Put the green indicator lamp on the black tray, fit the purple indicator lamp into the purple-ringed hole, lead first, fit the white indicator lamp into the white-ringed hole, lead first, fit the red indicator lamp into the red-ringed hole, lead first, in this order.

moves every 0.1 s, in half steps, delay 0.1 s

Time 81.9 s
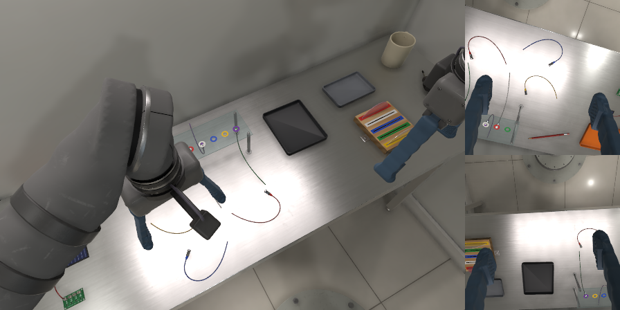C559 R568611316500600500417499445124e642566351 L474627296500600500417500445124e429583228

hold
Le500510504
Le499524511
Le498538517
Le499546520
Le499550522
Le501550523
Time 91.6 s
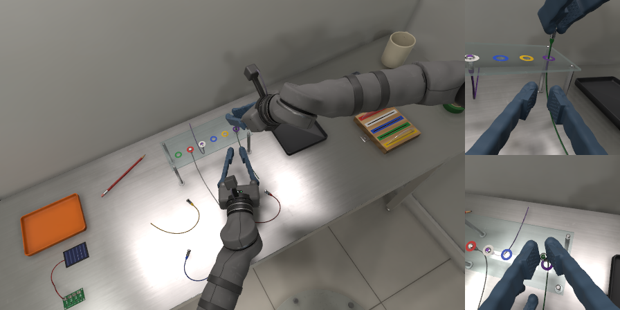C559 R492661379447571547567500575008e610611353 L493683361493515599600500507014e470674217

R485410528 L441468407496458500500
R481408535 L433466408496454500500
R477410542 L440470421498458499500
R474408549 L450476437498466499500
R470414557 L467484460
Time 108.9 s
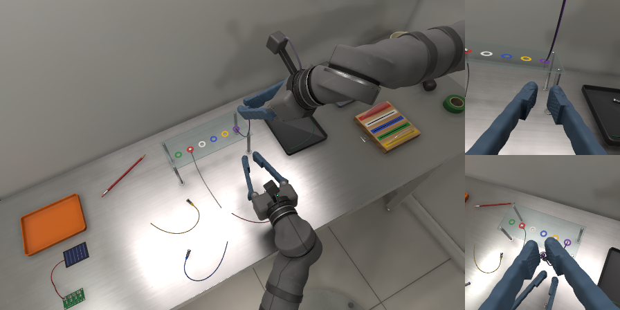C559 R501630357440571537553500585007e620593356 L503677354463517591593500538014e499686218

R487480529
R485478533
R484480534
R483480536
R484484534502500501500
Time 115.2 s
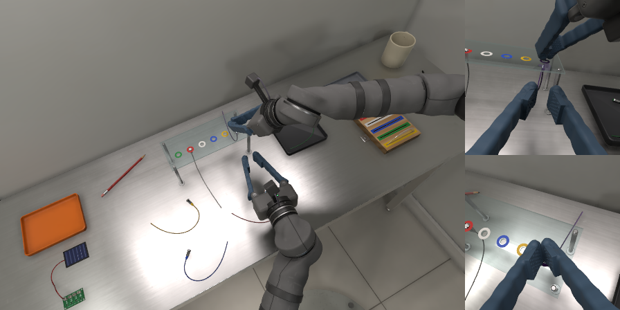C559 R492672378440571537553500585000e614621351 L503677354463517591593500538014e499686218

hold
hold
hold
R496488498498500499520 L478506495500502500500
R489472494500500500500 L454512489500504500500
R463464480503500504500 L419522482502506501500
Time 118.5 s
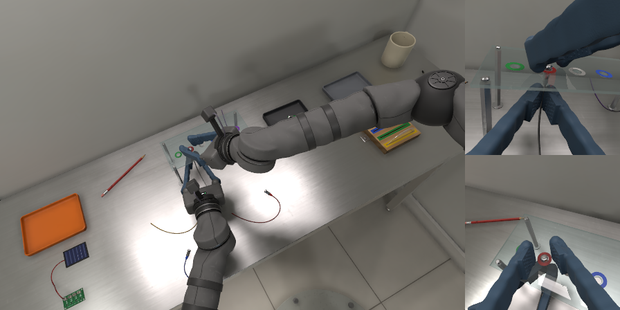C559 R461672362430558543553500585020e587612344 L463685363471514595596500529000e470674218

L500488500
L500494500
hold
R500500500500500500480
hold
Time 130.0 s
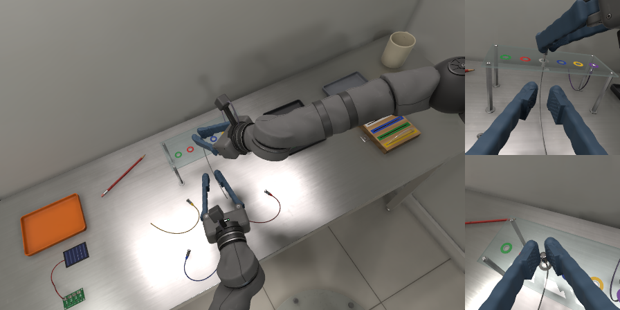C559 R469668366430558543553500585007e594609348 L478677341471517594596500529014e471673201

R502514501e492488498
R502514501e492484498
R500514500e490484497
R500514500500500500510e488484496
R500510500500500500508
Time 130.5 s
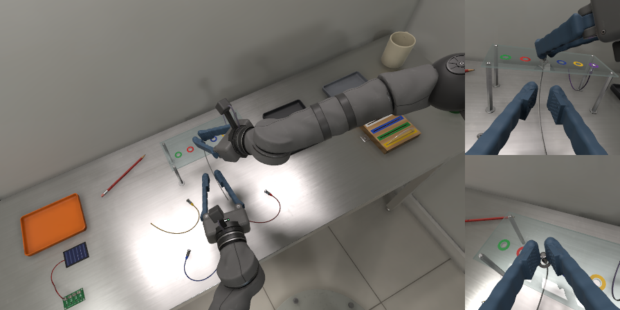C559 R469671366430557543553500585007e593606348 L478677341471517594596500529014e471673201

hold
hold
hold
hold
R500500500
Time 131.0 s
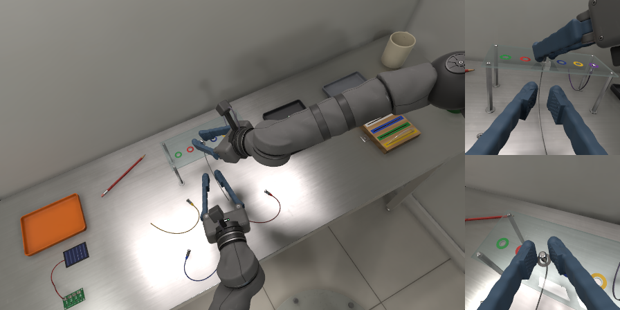C559 R469672366430557543553500585015e592605348 L478677341471517594596500529014e471673201

hold
hold
hold
hold
hold
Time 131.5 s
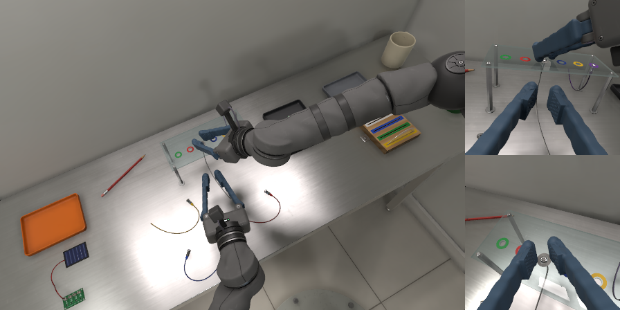C559 R469672366430557543553500585015e592605348 L478677341471517594596500529014e471673201

hold
hold
R498496499
R497490501500500500485
hold
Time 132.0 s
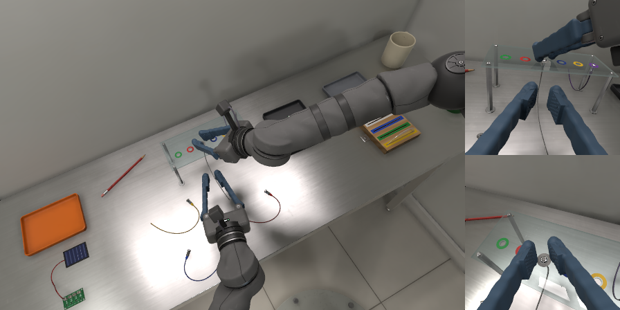C559 R469671366430557543553500585015e592605348 L478677341471517594596500529014e471673201

hold
hold
hold
R500504500
R500508500
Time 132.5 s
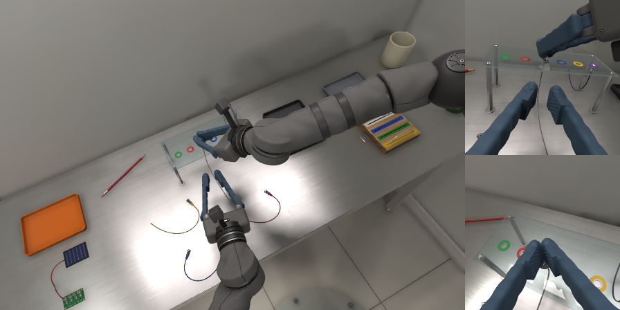C559 R469670366430557543553500585000e592604348 L478677341471517594596500529014e471673201

R500512500
R500514500e493498496
hold
hold
hold
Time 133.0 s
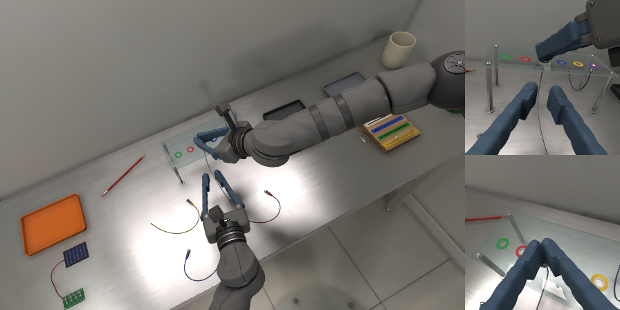C559 R469672366430557543553500585000e591604347 L478677341471517594596500529014e471673201

hold
hold
R503482499498502499516 L478500490500506500500
R505460498 L456500481500512500500
R516444491495502493500 L439500474500516500500
R530444482491502486500 L441500475500516500500
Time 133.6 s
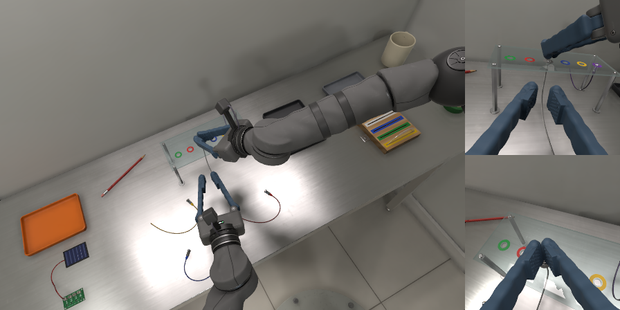C559 R469668366431558544553500585017e592601348 L473677339475517595597500525014e465668197

R554464467484502475500 L458498482500512500500
R575484456478502465500e517412502
R592500447473504461500e518414500
R598508443471504457500
R602512441469506456500
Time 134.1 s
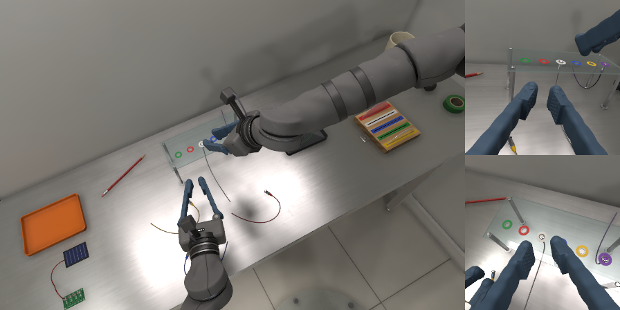C559 R483664358444575536555501583022e596585349 L468677337480517597598500520014e459662193

R602510441470506455500
R603510439470506455500
R603512439468504454500
R595520444468504454500
R586532449469504456500
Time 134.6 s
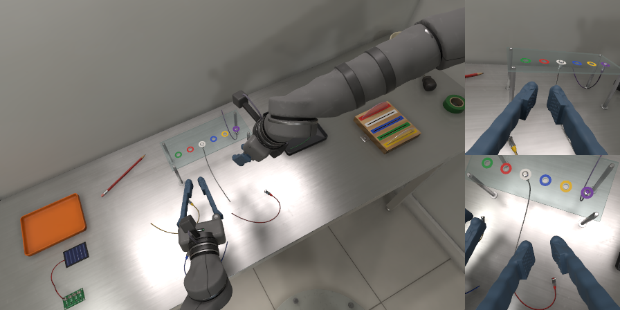C559 R502666347470593521558500581022e598577348 L468677337480517597598500520014e459662193

R567550459474504464500
R550568470479504471500
R531588480484502475500
R517598489486502479500
R508596493489502483500
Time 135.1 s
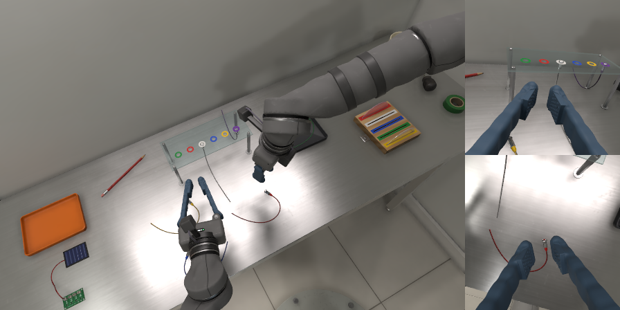C559 R511679341490599508560500580022e594583348 L468677337480517597598500520014e459662194

R504582497492502489500
R503554499
R503530499497500496500
hold
hold
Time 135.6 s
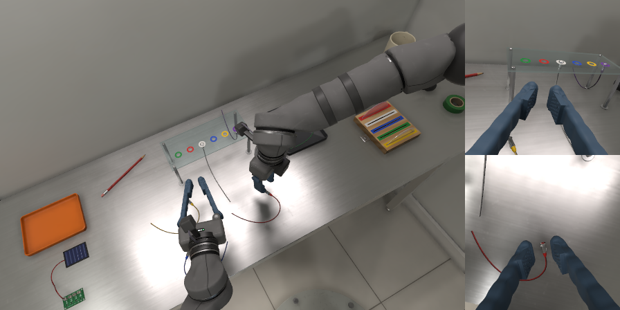C559 R512690341495600504560500580022e591590347 L468677337480517597598500520014e459662194

hold
R500500500
R500502500
R498516499502500501500
R498532499
R498542499501502503500
R500544500
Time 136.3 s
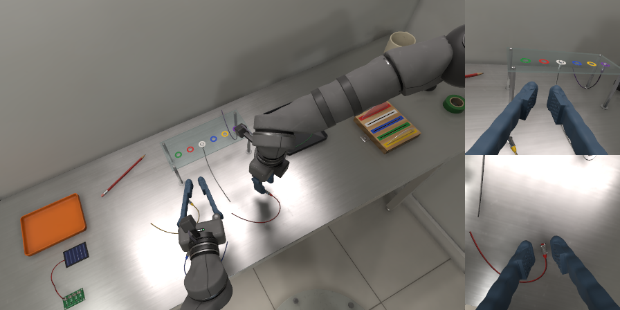C559 R512692340495600504560500580022e590592347 L468677337480517597598500520014e459662193

R499542502
R500536500
R500526500
hold
hold
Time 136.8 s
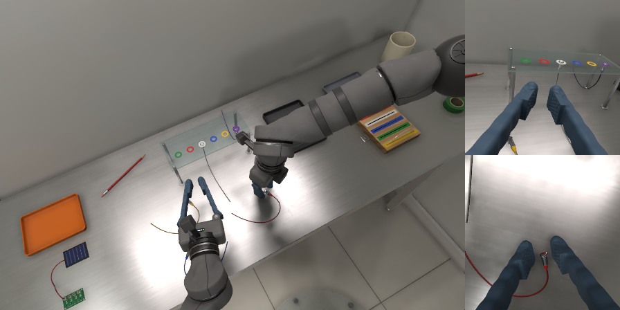C559 R512699341494600504561500579022e589597347 L468677337480517597598500520014e459662194

R500502500500500500490
R500502500500500500490
R500502500500500500490
R500502500500500500491
R500500500500500500488
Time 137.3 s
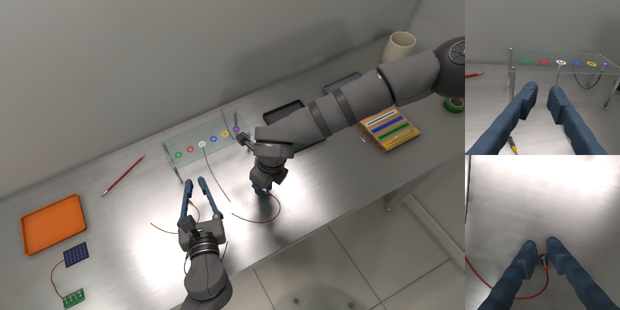C559 R512700341494600504561500579012e589597347 L468677337480517597598500520014e459662194

hold
hold
hold
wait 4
R499492502502498501500
R496482503504498505500
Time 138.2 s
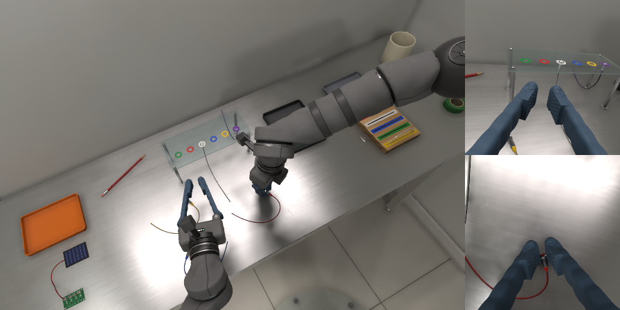C559 R512700341494600504561500579007e589597347 L468677337480517597598500520014e459662194

R494464506506498510500
R491446509508498515500
R487424511509496521500
R483408516514496525500
R478392520516494529500
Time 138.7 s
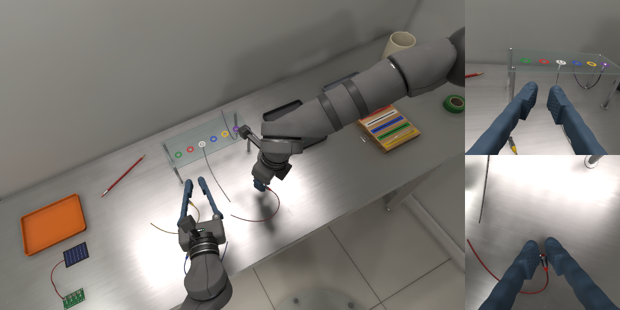C559 R510689342484598510559502581007e595590349 L468677337480517597598500520014e459662193

R472382526518494534500
R467376532521492538500
R461374540524492544500e567446511
R455370546527490548500e567456511
R450370551527490551500e567468511
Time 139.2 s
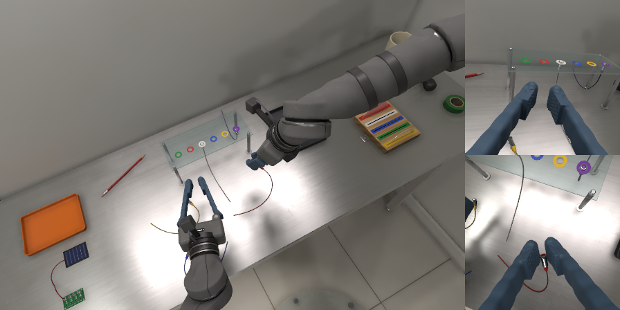C559 R503666349459589522554504584007e607579351 L468677337480517597598500520014e459662193

R446368555528488554500e566486512
R441366559529488556500e563502513
R439366560531488557500e558518515
R438370562531490557500e551536516
R437378564531490557500e542556515
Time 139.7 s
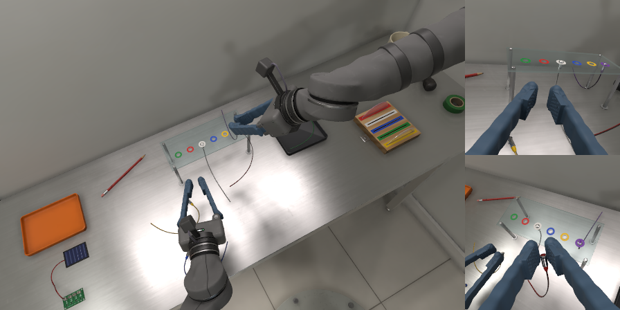C559 R492641360430563533546506589007e618578354 L468677337480517597598500520014e459662193

R439390563529490556500
R447416553525490547500e524602515
R454440539521492538500e513640509
R463460530516494529500e502696496
R469470529514496525500e486738475
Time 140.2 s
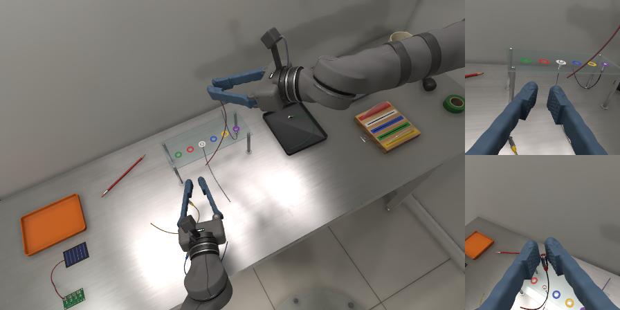C559 R482624368413535535538504592007e621597356 L468677337480517597598500520014e459662193

R474476536511498522500e469760447
R474482549513498527500e448756415
R466490564515498531500e441702414
R462498568516500534500e448638427
R461504561515500531500e458578451
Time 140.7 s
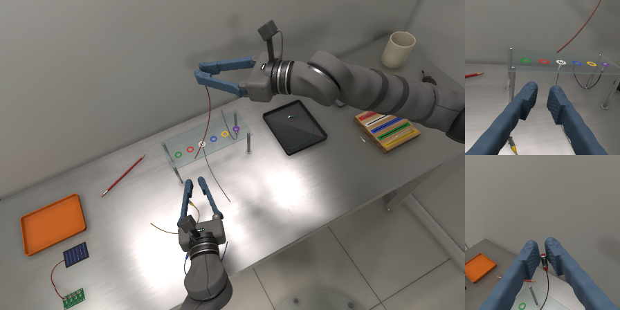C559 R475619377407517534535502594007e613637345 L468677337480517597598500520014e459662194

R465506545512500524500e468544467
R473508529509498516500e476524481
R483506518
hold
R496502503501500503500
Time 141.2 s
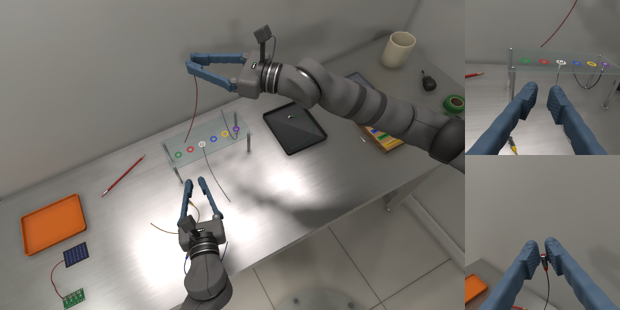C559 R471620383406504534534500594007e609643341 L468677337480517597598500520014e459662194

hold
hold
R500500500
hold
hold
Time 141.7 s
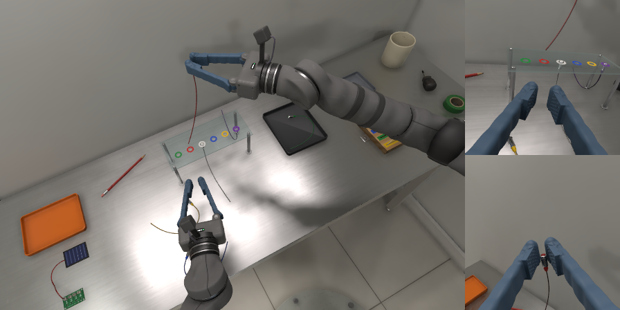C559 R470620383406503534534500594007e609643341 L468677337480517597598500520014e459662193

hold
hold
hold
hold
hold
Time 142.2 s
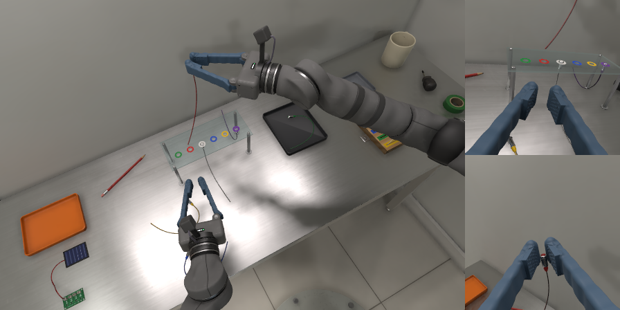C559 R470620383406503534534500594007e609643341 L468677337480517597598500520014e459662194

hold
hold
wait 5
R500502500
R502504501
R504508500
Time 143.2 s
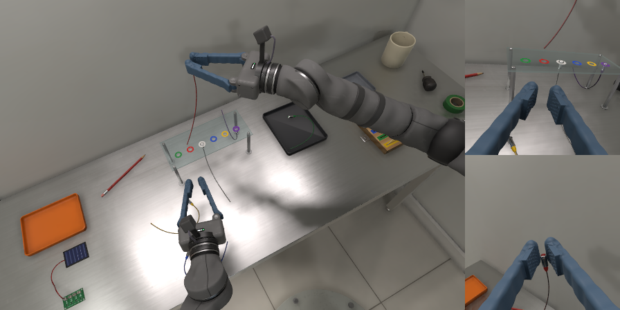C559 R470620383406503534534500594007e609643341 L468677337480517597598500520014e459662194

R504508500
R504508500
R504508500
hold
hold
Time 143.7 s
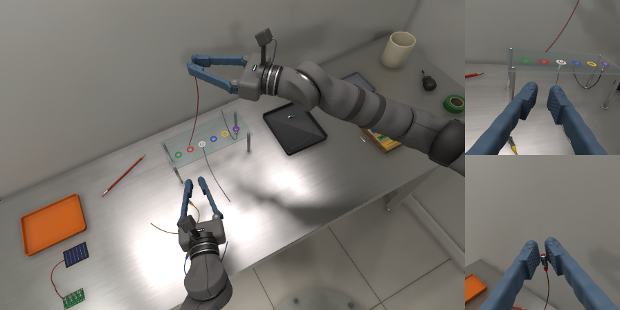C559 R471622383406503534534500594007e610644340 L468677337480517597598500520014e459662194

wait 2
R499506502
R499512502
R499518502e497516489
R500518500e494520486
R500518500
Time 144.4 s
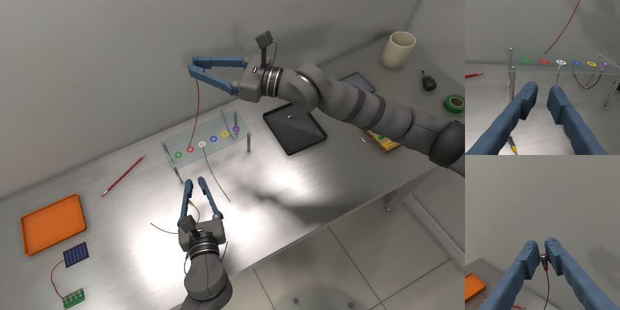C559 R471624384406503534534500594007e610646339 L468677337480517597598500520014e459662194

R500516500
R500516500
R499514497
R497514496
R497512494
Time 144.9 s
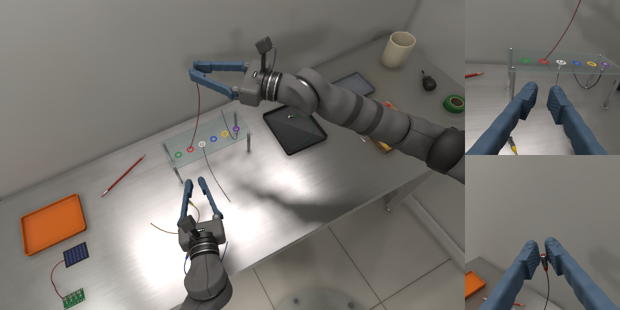C559 R471627383406503534534500594007e609648337 L468677337480517597598500520014e459662194

R496508491
R495502488
R492494485
R492486482
R488482476
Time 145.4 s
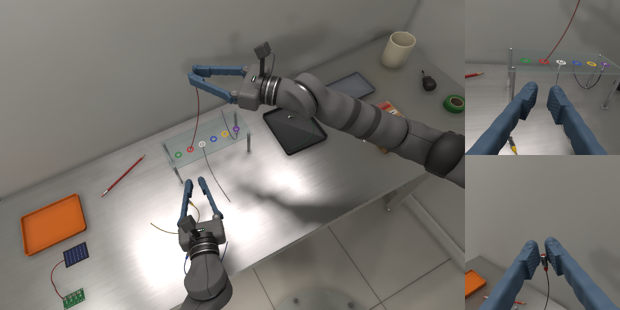C559 R470628381406503534534500594007e608650336 L468677337480517597598500520014e459662194

R486478472
R484480466e475514480
R482480466e462530461
R481480463e447546438
R482484466e431558413
